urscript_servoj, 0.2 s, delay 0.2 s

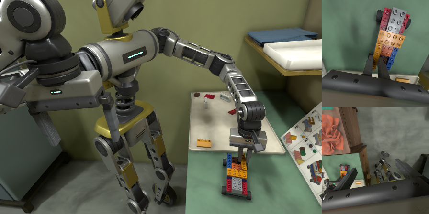R joints 118 83 -84 124 -67 115 -79, 289 -340 400, 0 0 -100, -81 -59 0, 110. L joints 67 19 -87 71 -109 79 -18, 499 85 70, 0 0 -100, -94 -33 0, 14. Torso joints 479. Base. Camera 587 -455 609, -56 66 -51, 80 60 -10
servoj([2.0548, 1.4442, -1.4703, 2.1687, -1.1680, 2.0076, -1.3786]) # right
rq_move(0) # right
servoj([1.1665, 0.3306, -1.5113, 1.2379, -1.9096, 1.3779, -0.3068]) # left
rq_move(222) # left
set_torso([0.479])
set_base([0.000, 0.000, 0.0000])

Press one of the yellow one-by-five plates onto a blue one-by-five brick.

servoj([2.0543, 1.4432, -1.4707, 2.1678, -1.1685, 2.0073, -1.3789]) # right
servoj([1.1619, 0.3226, -1.5131, 1.2199, -1.9113, 1.3703, -0.3153]) # left
rq_move(254) # left
